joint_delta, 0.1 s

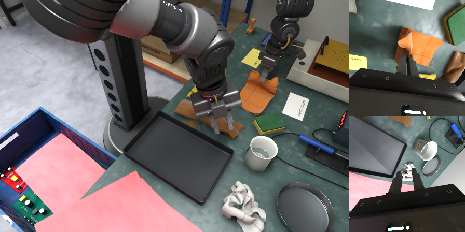R joints 79 35 -120 100 -41 -32 16, 531 -251 208, 35 5 -94, 71 64 29, 26. L joints 65 8 -121 56 -45 0 -37, 529 137 80, -1 -9 -100, -1 -100 9, 5. Torso joints 945. Base. Camera 637 -634 741, -35 51 -79, 83 56 0

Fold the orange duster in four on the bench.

R503508494493509500469500 L493479501478497503503499 B500500500
